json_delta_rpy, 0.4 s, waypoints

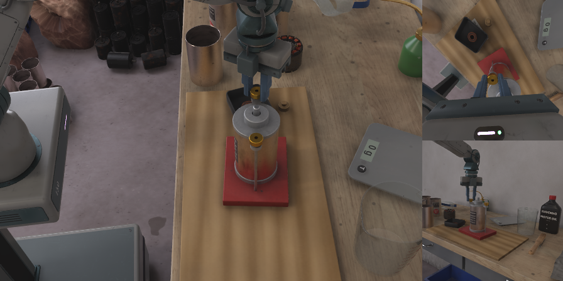R 614 -56 194, 0 0 -100, 81 -59 0, 23. Camera 502 -737 868, 2 65 -76, 99 -10 -6

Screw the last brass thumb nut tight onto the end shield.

{"arm": {"position": {"x": 0.8, "y": 1.1, "z": 1.0}, "rotation": {"roll": 0.0, "pitch": -0.1, "yaw": 31.1}, "grip": 0.35}}
